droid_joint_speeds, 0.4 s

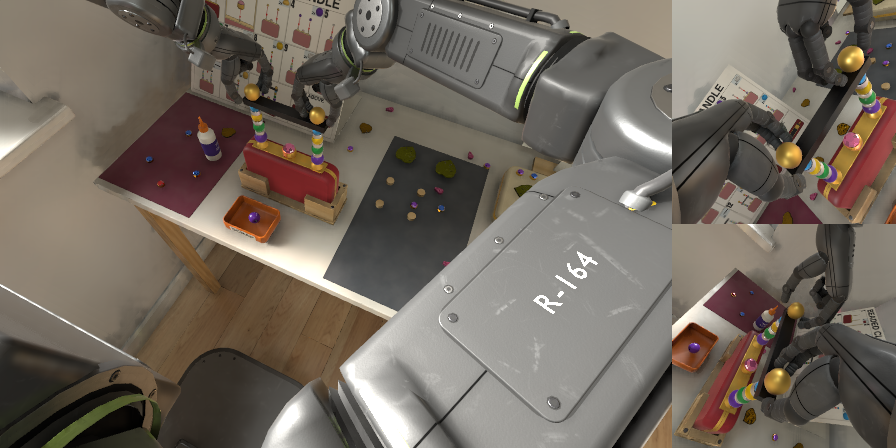R joints 99 32 -108 91 116 -44 -33, 532 -33 255, 0 -2 -100, 17 98 -2, 33, tips 13 17 104, 20 63 106, 5 62 105, -8 33 54, -18 33 49. L joints 108 39 -118 113 62 -49 66, 528 91 254, -2 1 -100, -93 37 2, 34, tips 12 -17 104, 19 -64 105, 6 -62 105, -9 -34 54, -18 -33 49. Torso joints 787. Base. Camera 149 -220 644, 47 17 -87, 41 -91 4

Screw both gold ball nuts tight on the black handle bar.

[-0.17, -0.27, 0.25, -0.54, 0.28, -0.78, -1.12, 0.60, 0.000, 0.000, 0.000, 0.000, 0.000, 0.000, 0.000, 0.000, 0.000, 0.000, 0.000, 0.003, 0.002, -0.001, 0.003, 0.07, -0.33, -0.05, -0.06, 0.09, -0.63, 1.04, 0.59, 0.000, 0.000, 0.000, 0.001, 0.005, 0.000, 0.000, 0.000, 0.000, 0.001, 0.000, 0.003, 0.000, 0.000, 0.000, 0.000, 0.000, 0.000, 0.000]
